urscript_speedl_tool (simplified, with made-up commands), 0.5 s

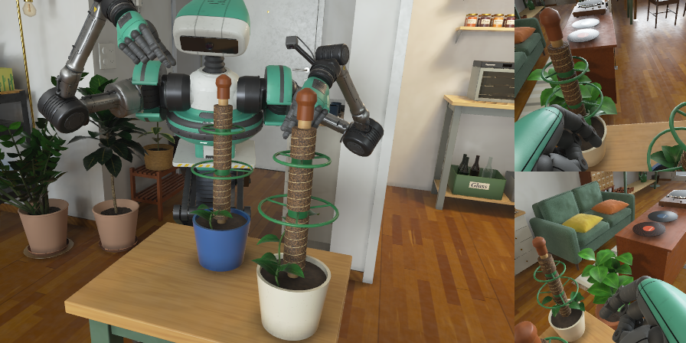R -188 38 883, 67 74 6, 7 1 -100, 43, tips 15 7 124, 15 86 125, 6 44 74, -10 40 66, -22 39 59. L 73 178 890, -49 87 0, 0 0 100, 42, tips 15 -7 125, 15 -86 126, 7 -43 74, -10 -40 66, -21 -39 60. Base. Camera 516, 1 30 95, 100 -4 0

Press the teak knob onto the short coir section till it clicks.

right: speedl(in_tool([-0.044, -0.001, -0.014, 0.00, 0.00, 0.00]), a=5)
right: rq_move(142)
right: set_thumb([0.000, 0.000, 0.000])
right: set_index([0.000, 0.000, 0.000])
right: set_middle([0.000, 0.000, 0.000])
right: set_ring([0.000, 0.000, 0.000])
right: set_little([0.000, 0.000, 0.000])
left: speedl(in_tool([0.000, 0.000, 0.000, 0.00, 0.00, 0.00]), a=5)
left: rq_move(141)
left: set_thumb([0.000, 0.000, 0.000])
left: set_index([0.000, 0.000, 0.000])
left: set_middle([0.000, 0.000, 0.000])
left: set_ring([0.000, 0.000, 0.000])
left: set_little([0.000, 0.000, 0.000])
set_base([0.000, 0.000, 0.000])
